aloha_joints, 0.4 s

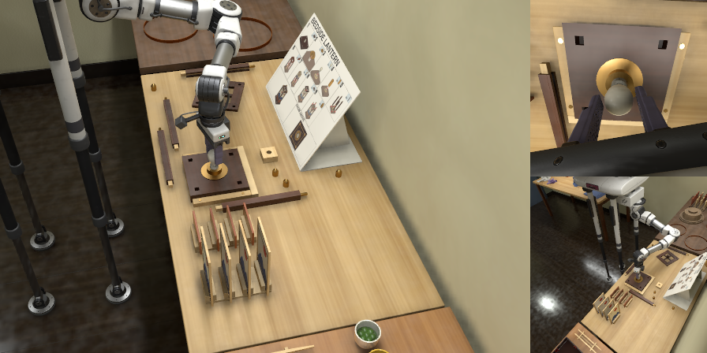R joints -3 75 93 115 106 93 -128, 487 -367 91, 1 -1 -100, -27 96 -1, 43. Torso joints 659. Base. Camera 297 -1649 1275, 18 69 -70, 97 -23 2
[-0.051, 1.310, 1.631, 2.003, 1.842, 1.616, -2.227, 0.39, 0.659, 0.000, 0.000, 0.000]

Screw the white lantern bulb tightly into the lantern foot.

[-0.051, 1.310, 1.632, 2.004, 1.842, 1.616, -2.225, 0.35, 0.659, 0.000, 0.000, 0.000]
